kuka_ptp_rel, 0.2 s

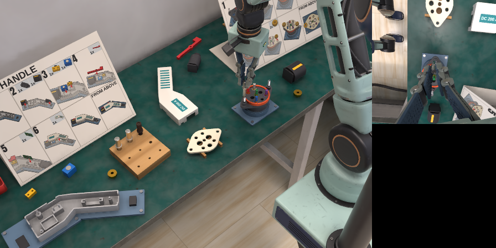R joints 6 25 -7 113 4 42 54, 462 -87 179, 0 0 -100, 93 36 0, 10. Torso joints 380. Base. Camera -213 609 1116, 53 -37 -76, -62 -79 -4

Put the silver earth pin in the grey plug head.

PTP_REL {A1 2.85, A2 0.45, A3 -2.37, A4 0.32, A5 1.55, A6 -0.47, A7 1.22}
GRIP(7.2)
